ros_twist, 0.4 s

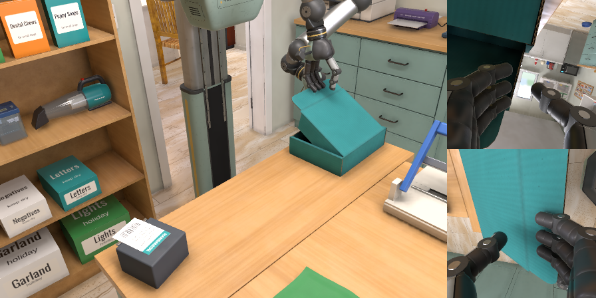R 512 14 202, 28 0 -96, -96 -3 -28, 34, tips 0 -27 145, 23 25 146, 0 25 146, -23 25 147. L 483 120 119, 96 -7 -28, 2 99 -16, 23, tips 0 21 145, 23 -19 147, 0 -20 147, -23 -19 147. Base. Camera 1220 -960 706, -67 52 -52, 64 76 -7

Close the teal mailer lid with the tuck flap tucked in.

right_twist: {linear: {x: 0.000, y: 0.000, z: 0.000}, angular: {x: 0.00, y: 0.00, z: 0.00}}
right_gripper: {position: 0.034}
right_thumb: {thumb_x: 0.000, thumb_y: 0.000, thumb_z: 0.000}
right_index: {index_x: 0.000, index_y: 0.000, index_z: 0.000}
right_middle: {middle_x: 0.000, middle_y: 0.000, middle_z: 0.000}
right_ring: {ring_x: 0.000, ring_y: 0.000, ring_z: 0.000}
left_twist: {linear: {x: -0.015, y: 0.051, z: 0.002}, angular: {x: 0.20, y: 0.09, z: 0.06}}
left_gripper: {position: 0.015}
left_thumb: {thumb_x: 0.000, thumb_y: -0.003, thumb_z: 0.001}
left_index: {index_x: 0.000, index_y: 0.009, index_z: -0.001}
left_middle: {middle_x: 0.000, middle_y: 0.006, middle_z: 0.000}
left_ring: {ring_x: 0.000, ring_y: 0.006, ring_z: 0.000}
cmd_vel: {linear: {x: 0.000, y: 0.000}, angular: {z: 0.000}}
